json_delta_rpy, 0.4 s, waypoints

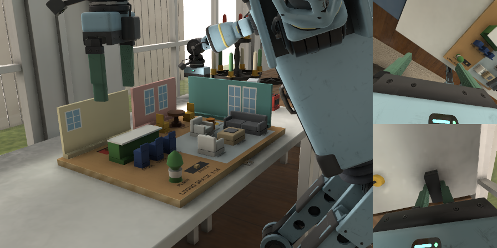R 435 -649 25, 0 0 -100, 90 -43 0, 27. L 385 376 269, 0 1 -100, 0 -100 -1, 110. Base. Camera 136 962 393, 20 -93 -30, -98 -21 -3

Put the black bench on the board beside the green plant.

{"right": {"position": {"x": -1.0, "y": -0.1, "z": 65.4}, "grip": 0.16}, "left": {"position": {"x": -0.2, "y": 0.2, "z": 0.1}}}
